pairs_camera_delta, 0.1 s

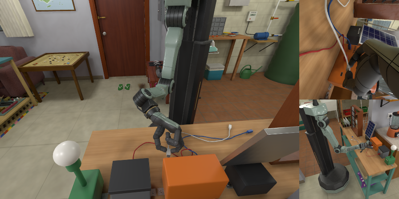R 78 215 551, -6 93 -37, 99 2 -12, 4, tips 21 38 128, 25 70 131, 8 53 79, -13 50 71. Base. Camera 557, -1 -84 -55

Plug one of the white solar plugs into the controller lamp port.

position x=+1 y=+13 z=+1 rotation rx=+0.5 ry=-2.4 rz=-3.7 grip=-4 thumb thumb_x=+1 thumb_y=+3 thumb_z=-1 index index_x=+0 index_y=-3 index_z=-1 middle middle_x=+0 middle_y=+0 middle_z=+0 ring ring_x=+0 ring_y=+0 ring_z=+0 | base forward=+0 left=+0 turn_left=+0.0
